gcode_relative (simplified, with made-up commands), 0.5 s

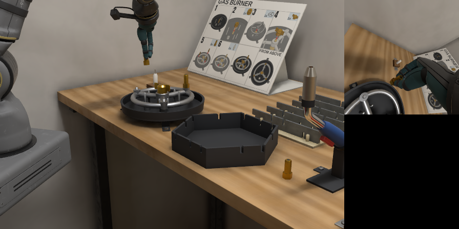R 501 -163 1002, -1 -1 -100, 96 28 -1, 3, tips 12 31 105, 17 50 106, 3 44 104. Base. Camera -659 -649 1255, 89 32 -33, 33 -94 -2

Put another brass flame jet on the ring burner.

G91 G1 X-50.7 Y-37.8 Z0.3 A-0.2 B0.1 C39.7 S0.0
